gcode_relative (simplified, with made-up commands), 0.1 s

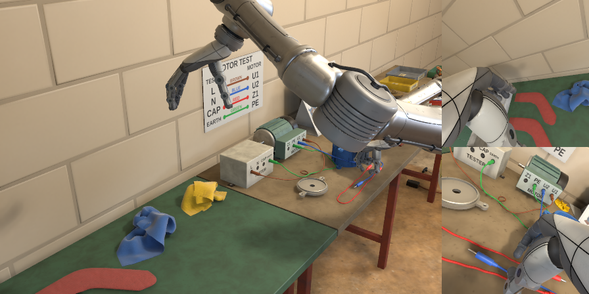R 396 -313 42, 3 12 -99, 97 -24 0, 7, tips 17 34 122, 18 68 124, 7 47 80, -11 43 71. L 611 452 512, 0 0 -100, -89 -46 0, 104, tips 9 10 133, 25 -112 135, 6 -113 135, -11 -113 131. Camera 64 1250 833, 48 -77 -41, -85 -52 -2

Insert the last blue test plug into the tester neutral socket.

T1 G91 G1 X2.5 Y6.6 Z-3.7 A0.0 B0.0 C0.0 S7.2
